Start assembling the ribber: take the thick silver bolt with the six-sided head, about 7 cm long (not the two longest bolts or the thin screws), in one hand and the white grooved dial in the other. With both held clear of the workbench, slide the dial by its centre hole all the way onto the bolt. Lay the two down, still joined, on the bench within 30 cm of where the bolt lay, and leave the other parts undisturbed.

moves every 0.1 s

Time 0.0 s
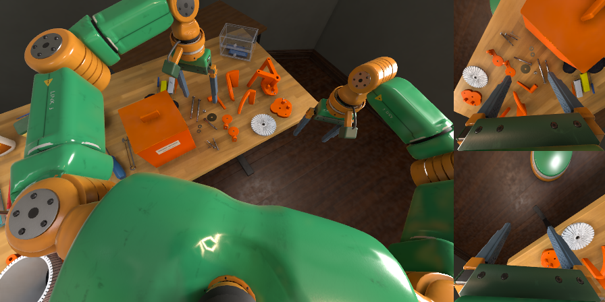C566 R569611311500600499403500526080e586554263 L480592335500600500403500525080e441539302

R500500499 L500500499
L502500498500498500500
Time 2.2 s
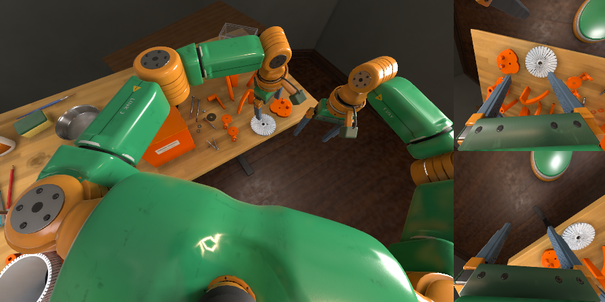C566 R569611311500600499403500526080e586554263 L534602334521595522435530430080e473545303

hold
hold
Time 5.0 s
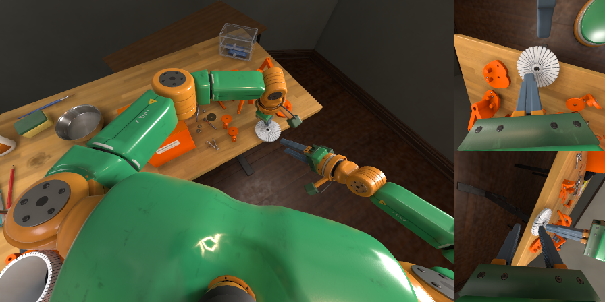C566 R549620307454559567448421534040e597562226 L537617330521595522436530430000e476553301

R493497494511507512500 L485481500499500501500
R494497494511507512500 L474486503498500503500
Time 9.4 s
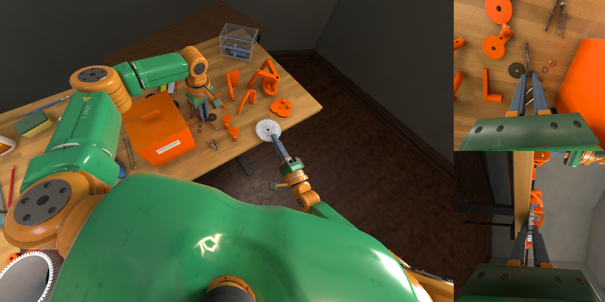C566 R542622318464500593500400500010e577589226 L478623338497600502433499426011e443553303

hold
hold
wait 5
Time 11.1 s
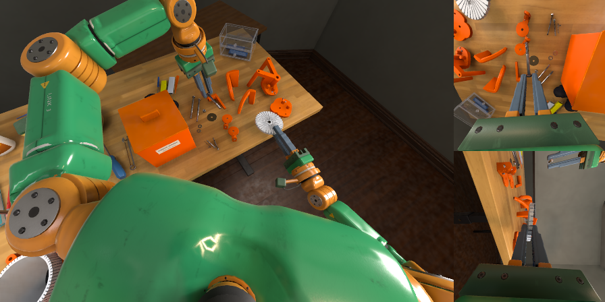C566 R538607317459507591510401512009e584583219 L485590340512599512420517442011e439540302

R489489499493495507500 L519472504507514490500
R489489499493495507500 L518482504507514490500
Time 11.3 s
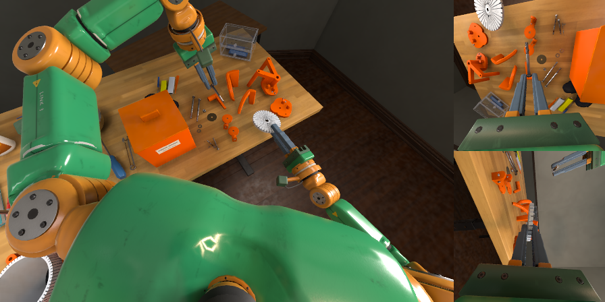C566 R536604317455510589515403518009e584583220 L489584341521597515416526452011e439538302

R489489500493496507500 L518489504507514490500
R489489500493496507500 L517493504507514489500
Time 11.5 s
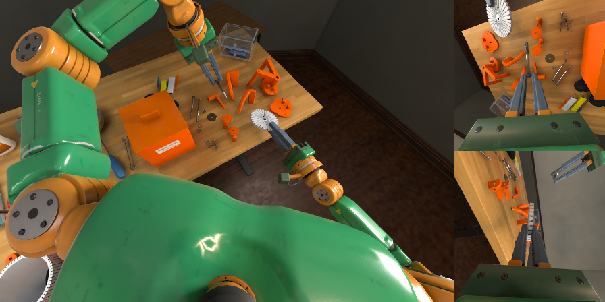C566 R534602317452513587519405525009e584583220 L493581342529594518414534462011e438539301

R488488500493496508500 L516495503507513490500
R488488499493496508500 L516495502507513490500
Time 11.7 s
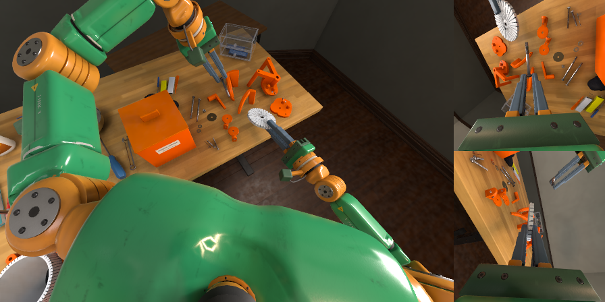C566 R531600317448515584524408531009e583584220 L497580343538590519413542473011e436540301

R489488499493496507500e500500507 L517495502507513490500
R489489499493496507500e501500509 L517494502507513490500
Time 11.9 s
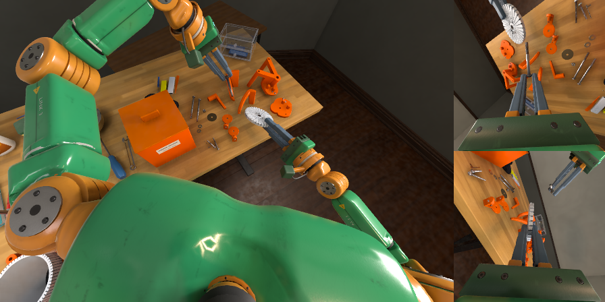C566 R529597317445517582528411537009e583584221 L501579344547586520415550484011e436542301

R489489499493496507500e500501509 L517494502507514490500
R489488499493496508500e499502510 L516494502507514490500
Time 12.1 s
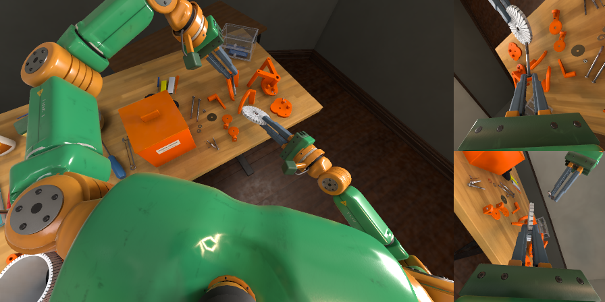C566 R527595317442518579531415543009e583585223 L504578345555581519418556496011e436543301

R488488499493496508500e499501511 L516494502507513490500
R488489499493495507500e500501512 L517494501507513490500
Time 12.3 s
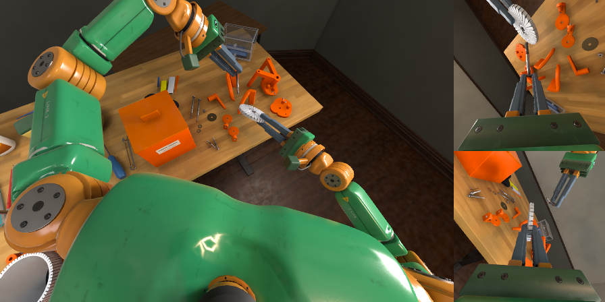C566 R524593317438519576535420548009e583585225 L508577346562576517422562507011e436545301

R489488499494495507500 L517494501507514490500
R490488500494496507500 L516494501508514490500
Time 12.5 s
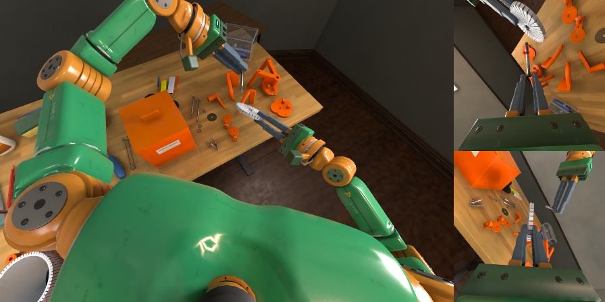C566 R522590317435520573537424554009e583585228 L512575346570571514428567519011e438547302

R490489501494497507500 L516494501508513490500
R491488504494497506500 L516494500507513490500
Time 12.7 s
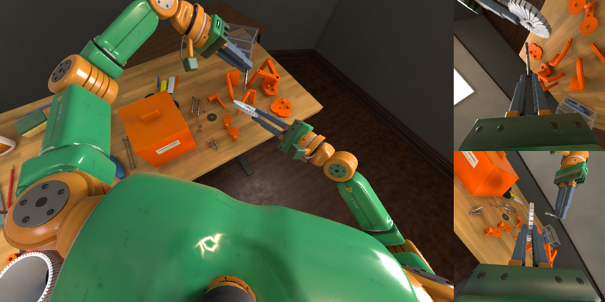C566 R520588318432520570539429558009e582585230 L515574347576564510436571530011e439549302

R493488509496497504500 L515494500507513490500
R497489514 L514494500507512491500
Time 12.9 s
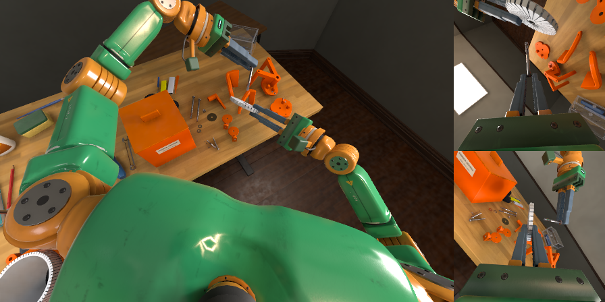C566 R518585320430521568540433562009e582585234 L519573347581558506445573540011e443550303

R500490514500500501500 L510496500505509493500
R501491511 L506497499503506496500
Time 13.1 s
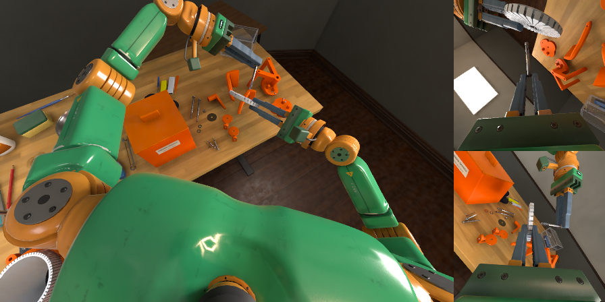C566 R518583323429521568540433562009e581585238 L521572348585553502452575546011e446551303

R501493506 L503498497502503498500
R501496501
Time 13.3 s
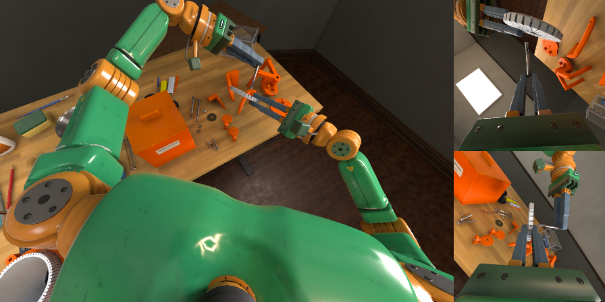C566 R518582325429520568540433562009e581585240 L522572347585552500455575549011e447551303

hold
R500500499
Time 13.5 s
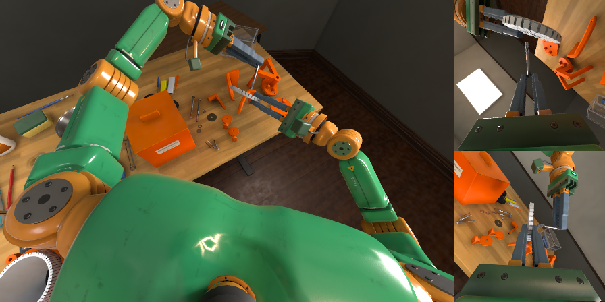C566 R519581325429520568541433562009e581585240 L522571347586552500455575549011e446552304

hold
L500500499
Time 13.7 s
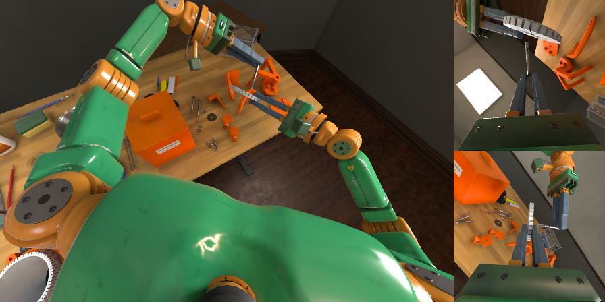C566 R519582325429520568541433562009e581585240 L522571347586552500455575549011e447552304

hold
R500499498
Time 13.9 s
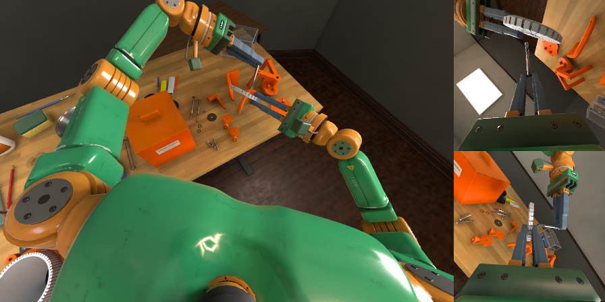C566 R519582325429520568541433562009e581585240 L522572347586552500455575549011e447552304

R502498499
R505497500
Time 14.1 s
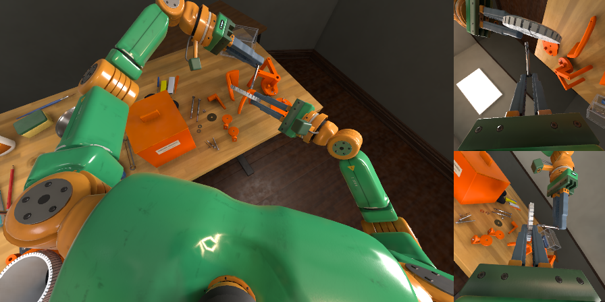C566 R519581325429520568541433562009e581584240 L522571347586552500455575549011e447552304

R506496500
R505496500
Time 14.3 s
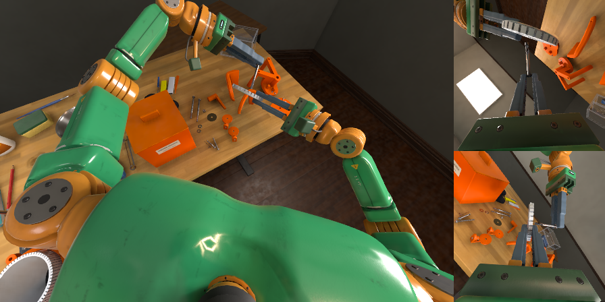C566 R521581326429520568541433562009e582584240 L522572348586552500455575549011e447552304

R504496500
R502497500
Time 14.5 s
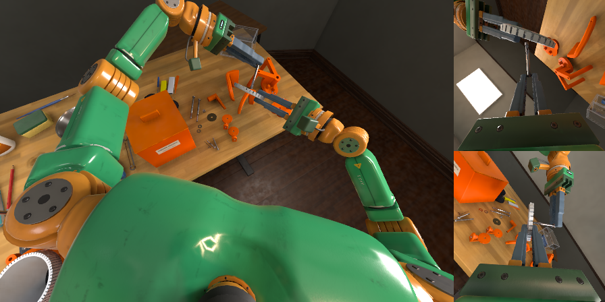C566 R521580326429520568541433562009e582583240 L522572347586552500455575549011e447552304

R501497499
R501498499
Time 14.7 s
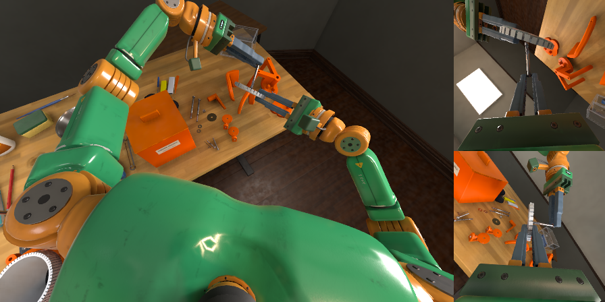C566 R522579326429520568541433562009e582583240 L522572347586552500455575549011e447552304

R501499499
R501499499
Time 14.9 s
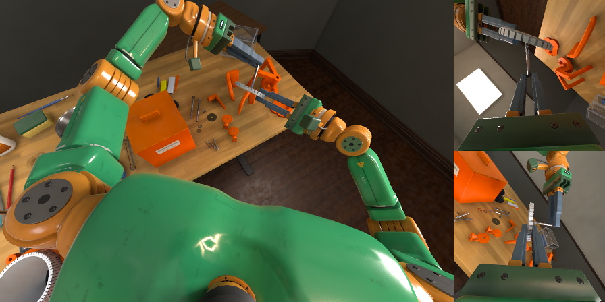C566 R522579326429520568541433562009e582583240 L522572347586552500455575549011e447552304

R500498499
R499498499
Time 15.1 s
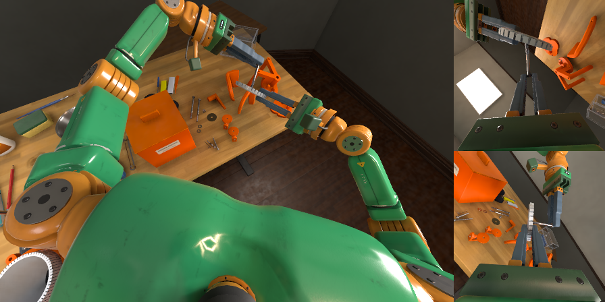C566 R522579326430520568541433562009e583583240 L522571347586552500455575549011e447552304

hold
R500499498 L500499498501501500500
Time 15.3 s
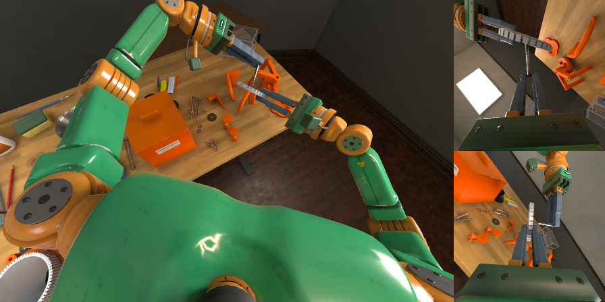C566 R522579326430520568541433562009e583583241 L522571347586552500455575549011e447551304

L501497496506504500500
R501499499 L503495494511507500500
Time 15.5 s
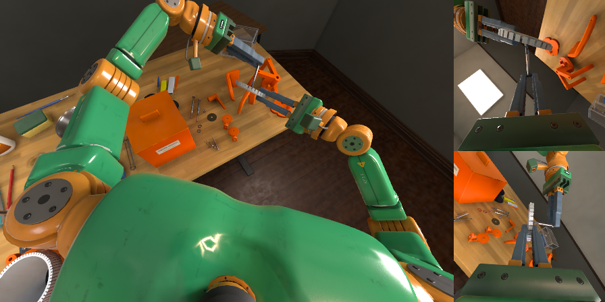C566 R522579326430520568541433562009e583583240 L522571347585552500456573552011e447551304

R501498500 L504494493513508500500e499495500
L504493492514509500500e499495500
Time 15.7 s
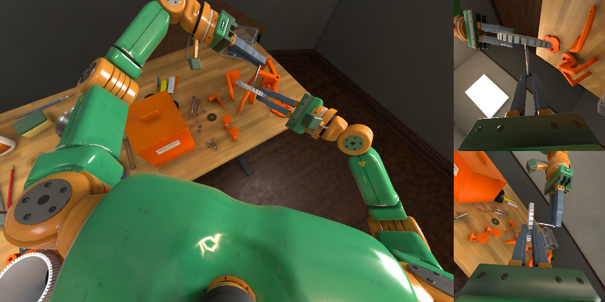C566 R523579327429520568541433562009e583583241 L523570346585552500459567562011e446550304

R500498499 L503493491514509500500
R500498499 L503494491512508500500
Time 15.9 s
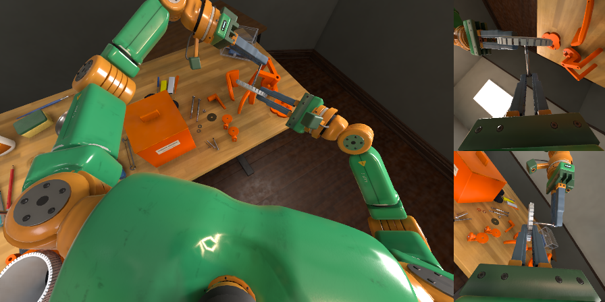C566 R523578327429520568541433562009e583582241 L524568344585553500463560571011e446550304

L501497494507505500500
L500499497
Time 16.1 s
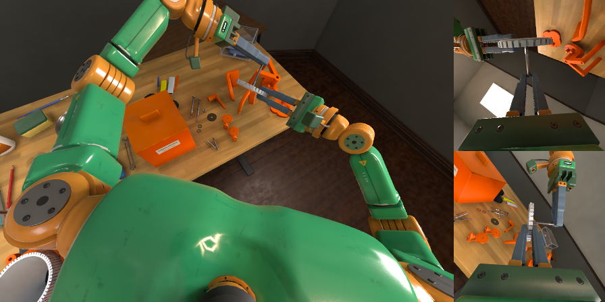C566 R523578327429520568541433562009e583582241 L524567343585553499466555576011e446550304

hold
hold
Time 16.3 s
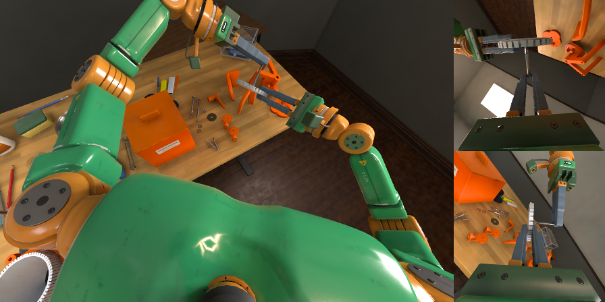C566 R523578327430520568541433562009e583582241 L524567343585553499467555576011e446550304

R500499500
R501497502
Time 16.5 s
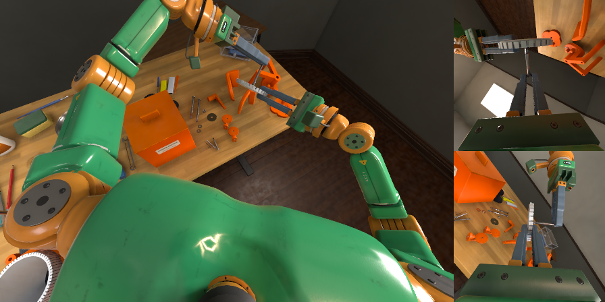C566 R523578327429520568541433562009e583582241 L524567343585553499466555576011e446550304

R503495504
R504492506
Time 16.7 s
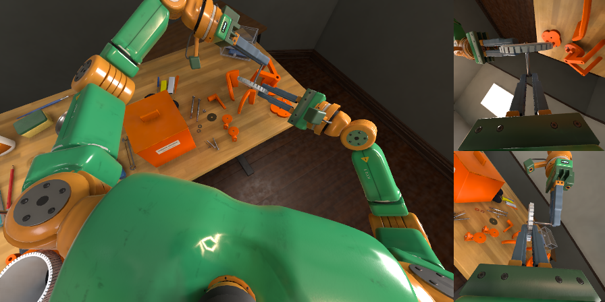C566 R524577329429520568541433562009e583582242 L524567343585553499466555576011e446550304

R505490507
R506489508
